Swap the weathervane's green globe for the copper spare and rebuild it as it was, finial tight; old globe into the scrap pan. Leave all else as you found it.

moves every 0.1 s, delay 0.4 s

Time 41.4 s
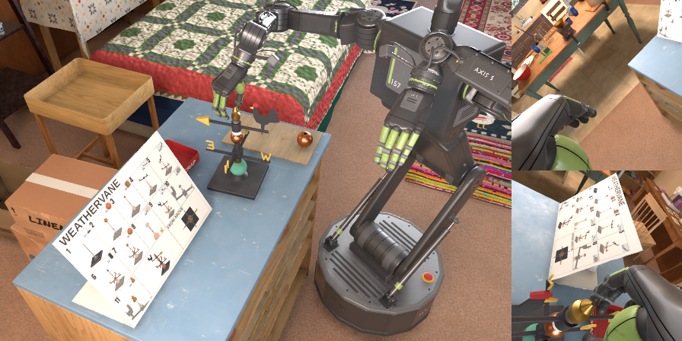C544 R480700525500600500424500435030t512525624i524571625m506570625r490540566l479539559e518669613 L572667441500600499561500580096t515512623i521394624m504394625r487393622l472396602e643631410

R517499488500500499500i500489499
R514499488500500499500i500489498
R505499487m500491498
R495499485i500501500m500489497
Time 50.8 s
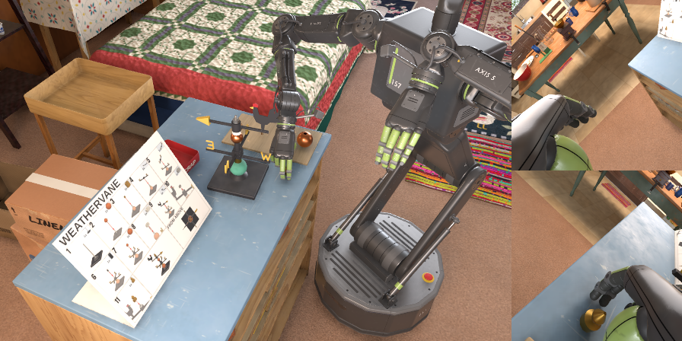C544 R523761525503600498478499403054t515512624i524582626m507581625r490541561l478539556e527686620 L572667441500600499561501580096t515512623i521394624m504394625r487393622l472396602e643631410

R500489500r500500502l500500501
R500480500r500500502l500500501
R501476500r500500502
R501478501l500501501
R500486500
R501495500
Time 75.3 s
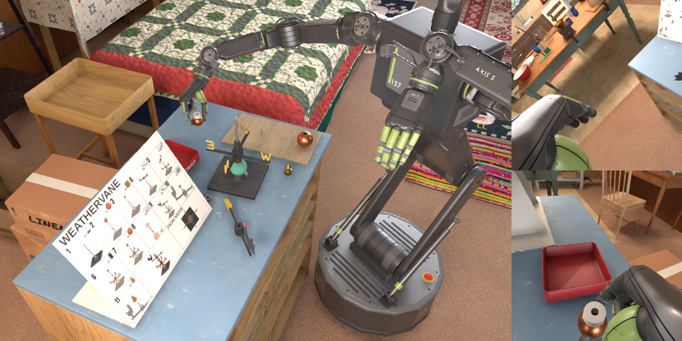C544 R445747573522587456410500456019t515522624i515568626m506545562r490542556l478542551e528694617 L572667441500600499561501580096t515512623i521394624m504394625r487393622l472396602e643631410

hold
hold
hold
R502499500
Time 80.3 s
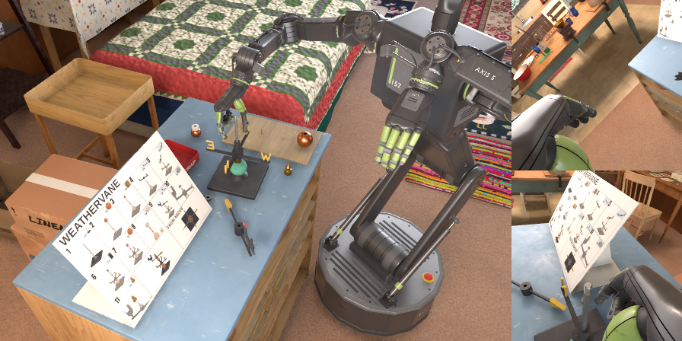C544 R481719522521588458410500456033t515514625i515579626m506544574r490540566l479539560e528686621 L572667441500600499561501580096t515512623i521394624m504394625r487393622l472396602e643631410

R502510497500501500500t500504500i500493500
R502506498t500504500i500493500
Rt500505500i500493500
Rt499505500i500493500
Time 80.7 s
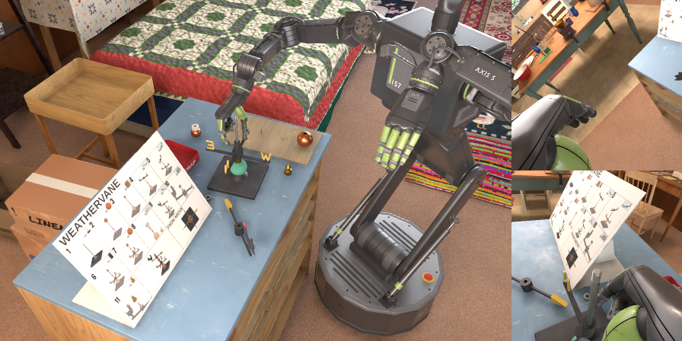C544 R482726520521588458410500456023t515519625i515572626m506544574r490540566l479539560e528689620 L572667441500600499561501580096t515512623i521394624m504394625r487393622l472396602e643631410

Rt499505500i500493500
Rt500505500i501493500
Rt500506500i501493500
Rt500506500
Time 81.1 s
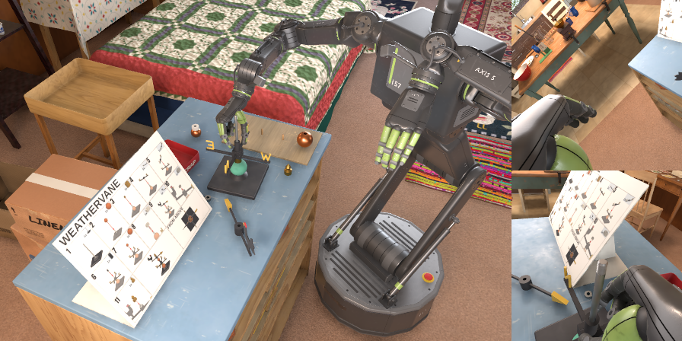C544 R482728520521588458410500456015t516524625i515565626m506544574r490540566l479539560e528690619 L572667441500600499561501580096t515512623i521394624m504394625r487393622l472396602e643631410

Rt500502499i500495498
Rt500506498i501491497m500500499r500500499l500500499
Rt501510497i502487495m500500497r500500497l501500497
Rt501512496i502486495
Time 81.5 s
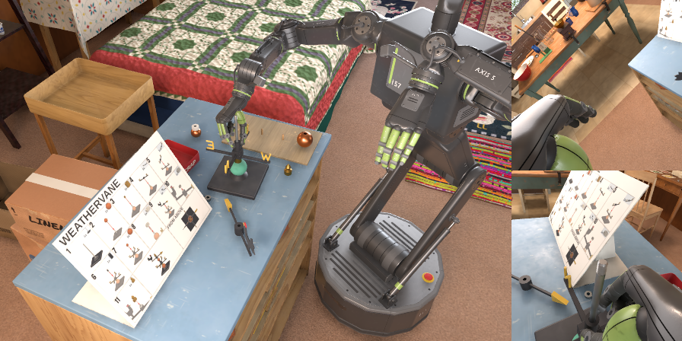C544 R482728519521588458410500456007t515529625i516559627m506544574r490540566l479539560e528690619 L572667441500600499561501580096t515512623i521394624m504394625r487393622l472396602e643631410

Rm500500497r500500497
Rt501513497m500500497r500500497l501500497
Rt501512497i502486495m500500497
R501497501m500500497r500500497
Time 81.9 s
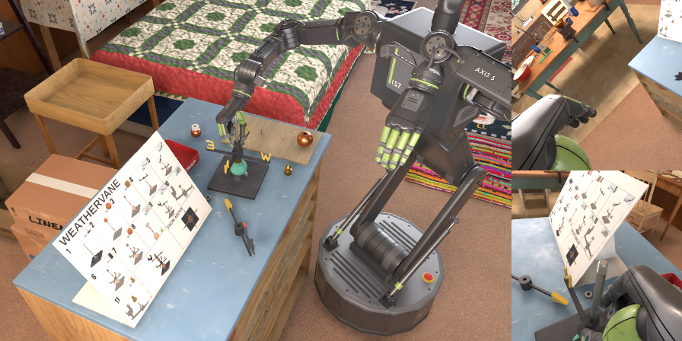C544 R482728519521588458410500456006t515530624i516557626m506544572r490540564l479539558e528690619 L572667441500600499561501580096t515512623i521394624m504394625r487393622l472396602e643631410

R501489501m500500497r500500497l500500498
R501480501
R502470501m500500497r500501498l500501498
R502464501
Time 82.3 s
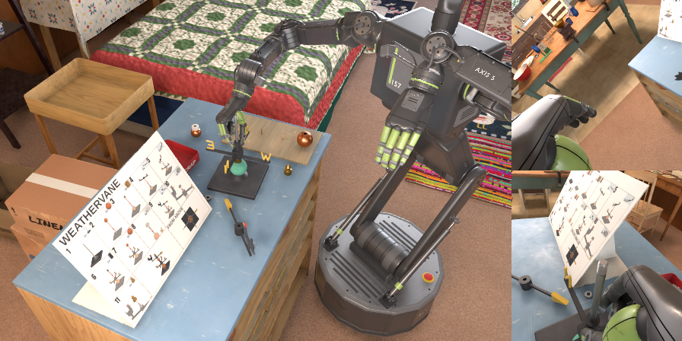C544 R482728519521588458410500456006t515530624i516557626m506544569r490540561l480539555e528690619 L572667441500600499561501580096t515512623i521394624m504394625r487393622l472396602e643631410

R501461501
R501461501m500500497r499501499l500501499
R502460501
R502460501
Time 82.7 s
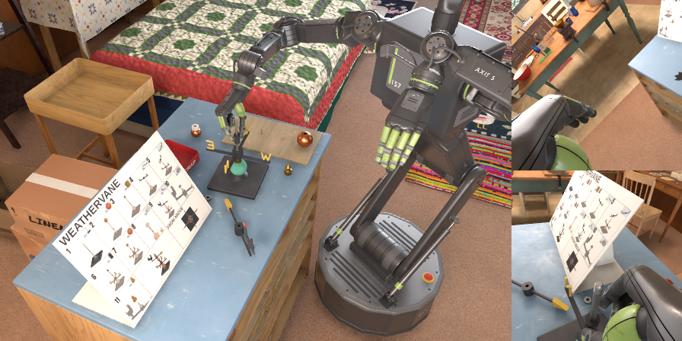C544 R482719519520588457410500457006t515530624i516557626m506544566r491540558l479540553e527688619 L572667441500600499561501580096t515512623i521394624m504394625r487393622l472396602e643631410

R502461500m500501499r500501499l500501499
R502464500
R501473496500501500500
R500485490500504500500r500502499
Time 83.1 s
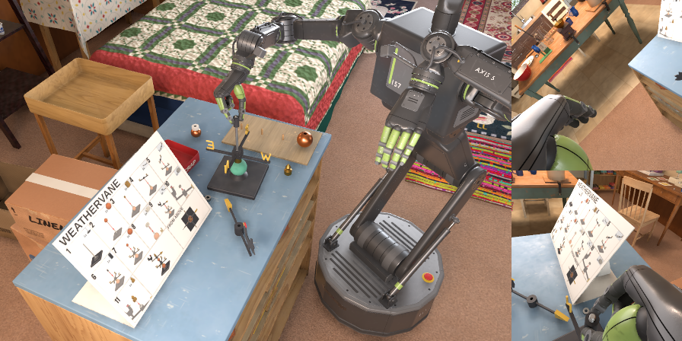C544 R482703519520588457410500457006t515530624i516557626m506544563r490541557l479541552e525684618 L572667441500600499561501580096t515512623i521394624m504394625r487393622l472396602e643631410

R498502481500508500500
R497516474500511500500
R497528467500514500500
R496535462500517500500
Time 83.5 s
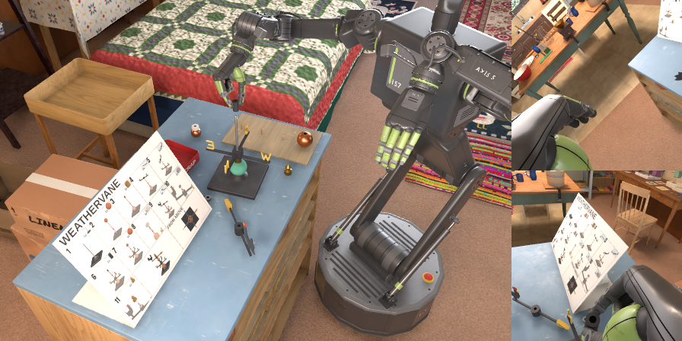C544 R481689518519588457409500459006t515530624i516557626m506545562r490542556l478542551e520682612 L572667441500600499561501580096t515512623i521394624m504394625r487393622l472396602e643631410

R496540458500519500500
R495542456500519500500
R495542455500517500500
R495541455500514500500e504520450
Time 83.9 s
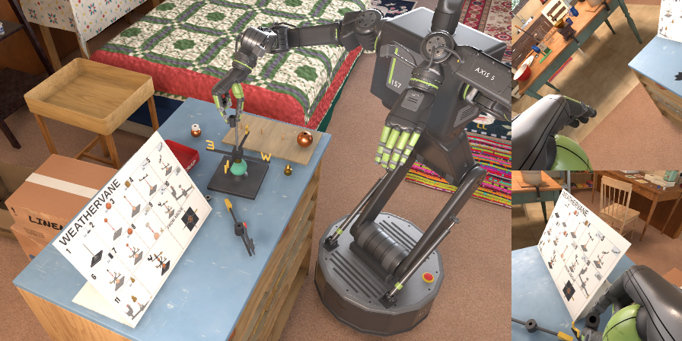C544 R479698506512588454403500475006t515530624i516557626m506545562r490543556l478542551e517686604 L572667441500600499561501580096t515512623i521394624m504394625r487393622l472396602e643631410

R494540454500509500500e506515453
R492539454e508513455
R492539454500497501500e509510458
R491538454500492501500e509506460
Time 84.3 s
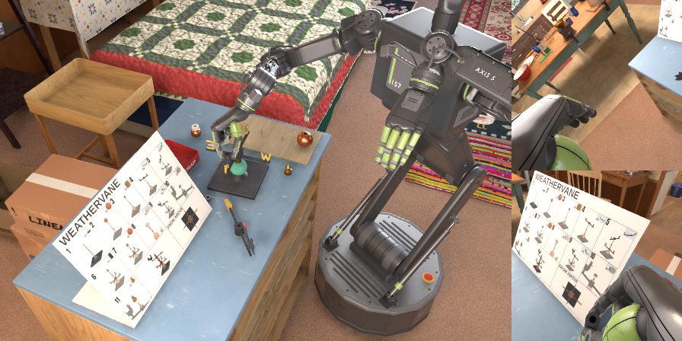C544 R475716488500588453400501500006t515530624i516557626m506545562r490543556l478542551e516698584 L572667441500600499561501580096t515512623i521394624m504394625r487393622l472396602e643631410

R490538455499487501500e509502460
R491538458499485501500e510498460
R493537469499488501500
R496536483499492501500
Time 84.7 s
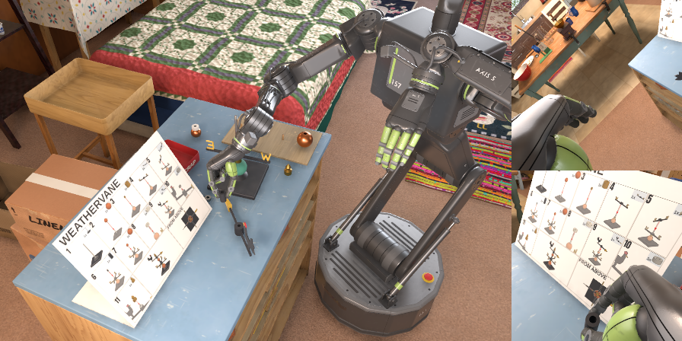C544 R471733468500589454400500502006t515530624i516557626m506545562r490543556l478542551e518703565 L572667441500600499561501580096t515512623i521394624m504394625r487393622l472396602e643631410

R498530494
R499521499
R500510501
R500503502500500500500
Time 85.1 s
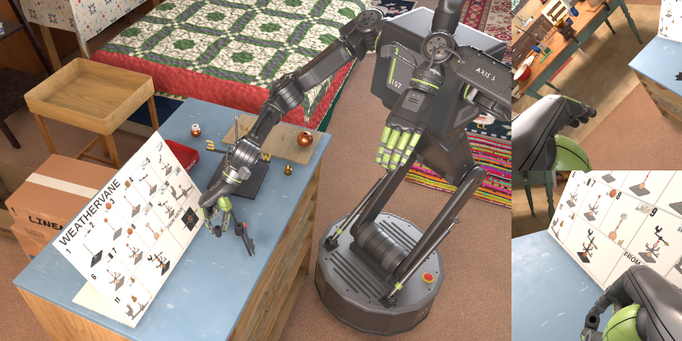C544 R468750452508588454401500483006t515530624i516557626m506545562r490543556l478542551e522703549 L572667441500600499561501580096t515512623i521394624m504394625r487393622l472396602e643630410

hold
hold
hold
hold
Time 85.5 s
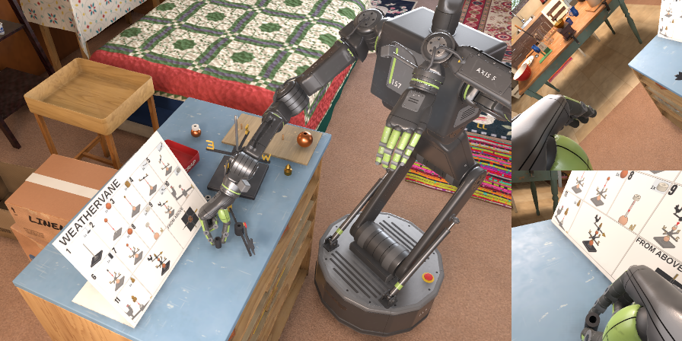C544 R467758451509588454402500481006t515530624i516557626m506545562r490543556l478542551e525705544 L572667441500600499561501580096t515512623i521394624m504394625r487393622l472396602e643630410

R501498502
hold
R500499502
R500499502
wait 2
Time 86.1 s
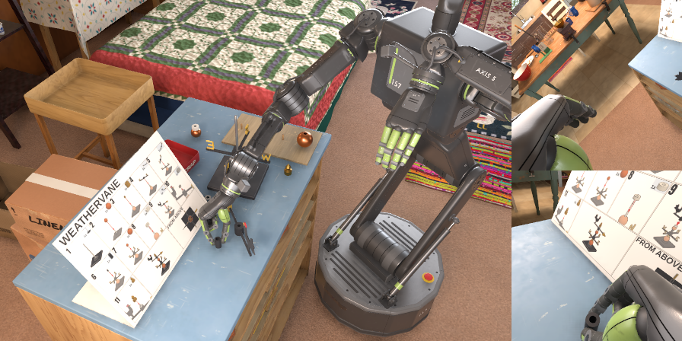C544 R467758451509588454402500481006t515530624i516557626m506545562r490543556l478542551e525705544 L572667441500600500561501580096t515512623i521394624m504394625r487393622l472396602e643630410

hold
R501500501
R501502501499500501500
R501502501
R501502502
R501502502
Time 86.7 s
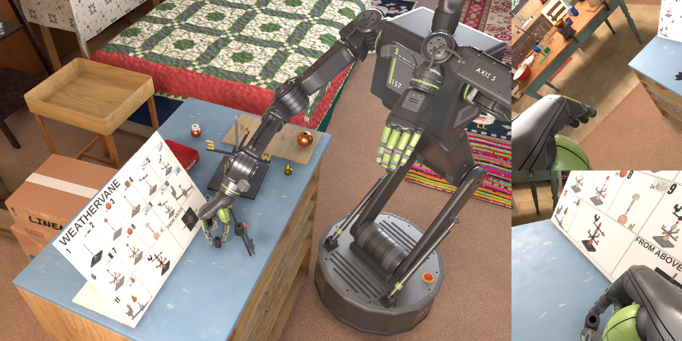C544 R467758451509588454402500481006t515530624i516557626m506545562r490543556l478542551e525705544 L572667441500600500561501580096t515512623i521394624m504394625r487393622l472396602e643630410

R501498501
Rt499512497
R500498501
hold
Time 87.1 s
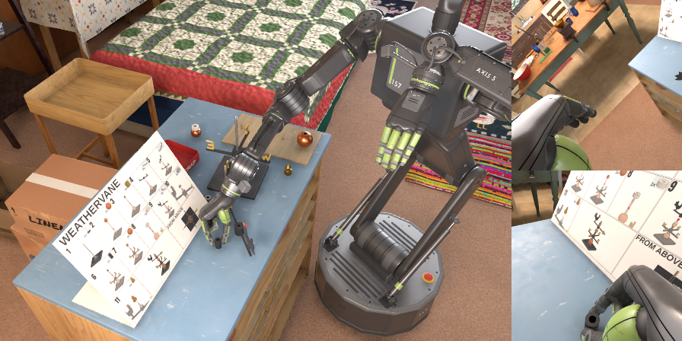C544 R467759451508588453402499481006t515530624i516557626m506545562r490543556l478542551e526705544 L572667441500600499561501580096t515512623i521394624m504394625r487393622l472396602e643630410

hold
hold
Rt500508498i501492497
Rt500501500i500499500
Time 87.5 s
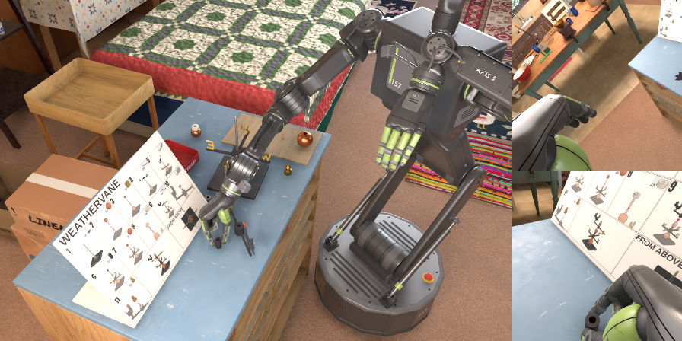C544 R467759451508588453402499481006t515530624i516557626m506545562r490543556l478542551e526705544 L572667441500600500561501580096t515512623i521394624m504394625r487393622l472396602e643630410

Rt500498500i500502500
Rt500496500i499504500
Rt500492499i499511499m500500502r500499501l500499501
Rt500481500i499523499m500497504r500499502
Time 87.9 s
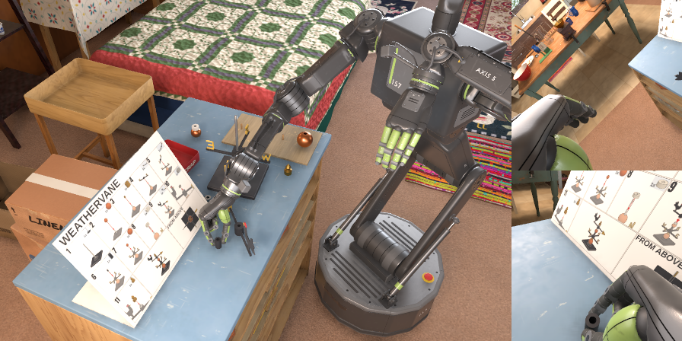C544 R467759451508588453402499481007t514529625i516557626m506545562r490543556l478542551e526705544 L572667441500600500561501580096t515512623i521394624m504394625r487393622l472396602e643630410

Rt501485500m500497506r500498506l500498505
Rt501491500m500500506r500499504l500499504
Rm500500506r500497504l501498504
Rt500501500m500501506r500499505l501499504
